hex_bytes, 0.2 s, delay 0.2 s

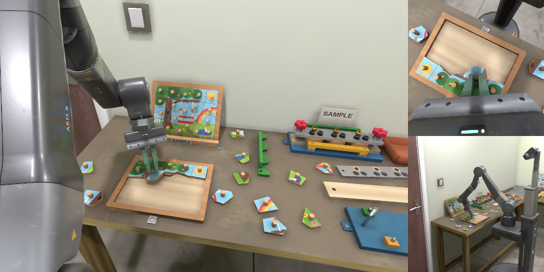R -145 481 484, 16 92 -37, -92 0 -39, 11. Base. Camera 1331, 1 60 80, 100 -2 0

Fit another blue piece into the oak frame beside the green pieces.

7ED7FE82C800800800FFF800800800
